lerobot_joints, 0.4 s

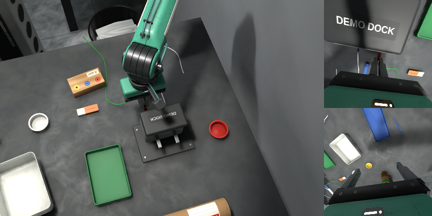R joints 96 18 -83 104 -82 97 -94, 501 8 1079, 0 0 -100, 0 -100 0, 110. L joints 101 107 -119 127 75 -76 37, 323 524 869, 2 2 -100, 25 -97 -1, 4. Torso joints 632. Camera 772 516 1765, -43 6 -90, 6 100 4
{"right_j1.pos": 96.5, "right_j2.pos": 18.5, "right_j3.pos": -82.8, "right_j4.pos": 103.6, "right_j5.pos": -81.8, "right_j6.pos": 97.4, "right_j7.pos": -93.9, "right_grip.pos": 100, "left_j1.pos": 100.7, "left_j2.pos": 106.8, "left_j3.pos": -118.6, "left_j4.pos": 126.9, "left_j5.pos": 74.6, "left_j6.pos": -76.3, "left_j7.pos": 37.3, "left_grip.pos": 4, "t1.pos": 632.4}

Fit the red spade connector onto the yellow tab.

{"right_j1.pos": 96.5, "right_j2.pos": 18.5, "right_j3.pos": -82.8, "right_j4.pos": 103.6, "right_j5.pos": -81.8, "right_j6.pos": 97.4, "right_j7.pos": -93.9, "right_grip.pos": 100, "left_j1.pos": 100.7, "left_j2.pos": 105.9, "left_j3.pos": -118.7, "left_j4.pos": 126.1, "left_j5.pos": 74.9, "left_j6.pos": -76.0, "left_j7.pos": 37.4, "left_grip.pos": 0, "t1.pos": 632.4}
